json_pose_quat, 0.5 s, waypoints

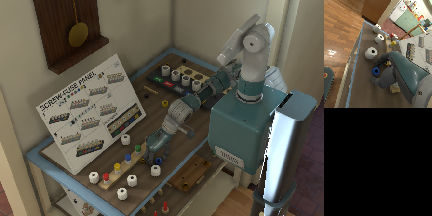R 349 63 26, 0 0 -100, 38 93 0, 39, tips 15 20 124, 24 73 125, 6 74 125, -10 40 66, -21 39 60. Base. Camera -354 931 1309, 46 -58 -67, -79 -62 0
{"arm": {"position": [0.349, 0.063, 0.026], "rotation": [0.002, -0.194, -0.981, 0.001], "gripper": 0.039, "thumb": [0.015, 0.020, 0.124], "index": [0.024, 0.073, 0.125], "middle": [0.006, 0.074, 0.125], "ring": [-0.010, 0.040, 0.066], "little": [-0.021, 0.039, 0.060]}, "base": [0.000, 0.000, 0.000]}

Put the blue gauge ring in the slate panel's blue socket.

{"arm": {"position": [0.348, 0.062, 0.031], "rotation": [0.003, -0.199, -0.980, 0.006], "gripper": 0.019, "thumb": [0.016, 0.033, 0.123], "index": [0.024, 0.064, 0.125], "middle": [0.006, 0.065, 0.124], "ring": [-0.010, 0.040, 0.065], "little": [-0.021, 0.039, 0.058]}}
